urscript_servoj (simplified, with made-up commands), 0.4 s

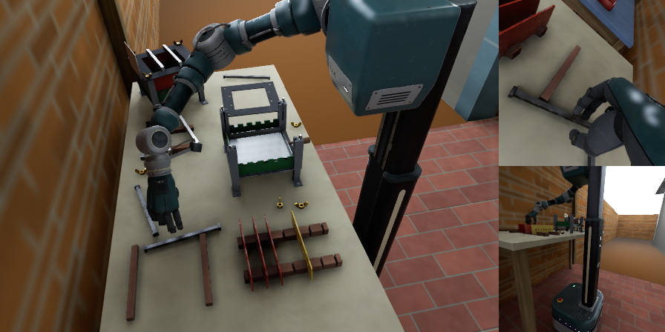R joints 66 26 -96 75 105 -43 -57, 522 36 857, -1 1 -100, -1 100 1, 21, tips 15 29 124, 24 65 125, 6 65 125, -10 41 66, -22 39 59. Torso joints 802. Base. Camera 402 653 1594, -10 -72 -68, -98 18 -4
servoj([1.1466, 0.4539, -1.6697, 1.3116, 1.8362, -0.7468, -0.9873])
rq_move(198)
set_thumb([0.015, 0.029, 0.124])
set_index([0.024, 0.065, 0.125])
set_middle([0.006, 0.065, 0.125])
set_ring([-0.010, 0.041, 0.066])
set_little([-0.022, 0.039, 0.059])
set_torso([0.802])
set_base([0.000, 0.000, 0.0000])

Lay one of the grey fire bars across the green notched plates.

servoj([1.1136, 0.3803, -1.6478, 1.2400, 1.8650, -0.8270, -1.1389])
set_thumb([0.015, 0.028, 0.124])
set_little([-0.021, 0.039, 0.059])
set_base([0.000, 0.000, -0.0001])
